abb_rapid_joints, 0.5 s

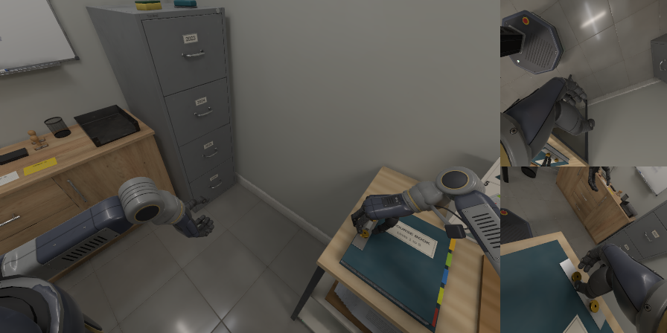R joints 57 64 -69 73 95 -90 -74, 494 -264 65, 1 1 -100, 6 100 1, 25, tips 15 27 124, 23 67 126, 6 67 125, -10 40 66, -22 39 60. L joints 77 66 -92 124 61 -75 -154, 446 217 102, 84 -34 -43, 43 -9 90, 47, tips 15 -16 124, 21 -78 125, 4 -78 125, -13 -78 122, -28 -80 109. Torso joints 527. Base. Camera 116 16 596, 73 14 -66, 19 -98 0
T_ROB_R: MoveAbsJ [56.6,63.7,-69.1,73.4,94.7,-90.4,-74.2], vmax, fine, tool0;
T_ROB_R: g_MoveTo 25.3;
T_ROB_R: Set_thumb [15.1,26.8,124.1];
T_ROB_R: Set_index [23.4,66.9,125.7];
T_ROB_R: Set_middle [6.2,67.3,125.3];
T_ROB_R: Set_ring [-9.6,39.9,66.2];
T_ROB_R: Set_little [-21.5,39.3,59.8];
T_ROB_L: MoveAbsJ [77.5,66.2,-91.7,124.1,61.0,-75.2,-154.3], vmax, fine, tool0;
T_ROB_L: g_MoveTo 46.9;
T_ROB_L: Set_thumb [15.1,-16.0,124.4];
T_ROB_L: Set_index [21.1,-78.1,125.4];
T_ROB_L: Set_middle [4.1,-77.9,125.5];
T_ROB_L: Set_ring [-12.6,-78.2,121.8];
T_ROB_L: Set_little [-27.7,-80.2,109.0];
Set_torso [527.0];
Set_base [0.0,0.0,0.0];

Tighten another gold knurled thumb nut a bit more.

T_ROB_R: MoveAbsJ [54.6,63.7,-69.6,70.1,94.9,-92.2,-79.5], vmax, fine, tool0;
T_ROB_R: g_MoveTo 25.5;
T_ROB_R: Set_thumb [15.6,26.7,124.3];
T_ROB_R: Set_index [23.4,66.8,125.7];
T_ROB_R: Set_middle [6.2,67.5,125.3];
T_ROB_R: Set_ring [-9.7,39.8,66.2];
T_ROB_R: Set_little [-21.4,39.3,59.9];
T_ROB_L: g_MoveTo 46.8;
T_ROB_L: Set_thumb [15.3,-16.5,124.4];
T_ROB_L: Set_index [21.2,-78.3,125.4];
T_ROB_L: Set_middle [4.2,-77.4,125.7];
T_ROB_L: Set_ring [-12.6,-78.0,121.7];
T_ROB_L: Set_little [-27.8,-80.7,109.0];
